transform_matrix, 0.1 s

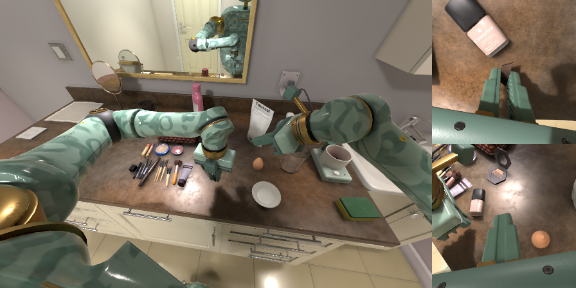R 507 82 177, 17 70 -69, 97 -23 0, 0. L 419 174 48, 0 0 -100, 17 -99 0, 10. Camera 170 39 471, 64 34 -69, 47 -88 0
right matrix: 0.162 0.972 0.169 0.507 0.674 -0.234 0.700 0.082 0.721 0.001 -0.693 0.177; gripper: 0.000
left matrix: 0.986 0.170 0.000 0.419 0.170 -0.986 -0.003 0.174 0.000 0.003 -1.000 0.048; gripper: 0.010

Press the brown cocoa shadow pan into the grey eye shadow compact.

right matrix: 0.162 0.972 0.169 0.507 0.674 -0.235 0.700 0.082 0.720 0.001 -0.694 0.177
left matrix: 0.946 0.324 0.001 0.424 0.324 -0.946 -0.003 0.180 0.000 0.003 -1.000 0.064; gripper: 0.008
